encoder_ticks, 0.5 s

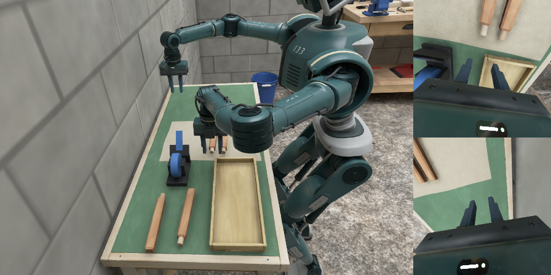R joints 97 26 -95 70 96 -90 -46, 568 -153 953, 0 1 -100, 100 -1 0, 28. L joints 92 45 -102 115 86 -81 -21, 401 163 868, 0 1 -100, -100 4 0, 44. Torso joints 350. Base. Camera 319 936 1467, 10 -81 -57, -99 -8 -7
3147,2343,971,2839,3145,1025,1526,28,3095,2555,889,3361,3030,1131,1809,44,350,0,0,2048

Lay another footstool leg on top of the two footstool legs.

3150,2342,972,2838,3147,1023,1526,28,3127,2746,871,3296,3057,1122,1543,44,348,0,0,2048
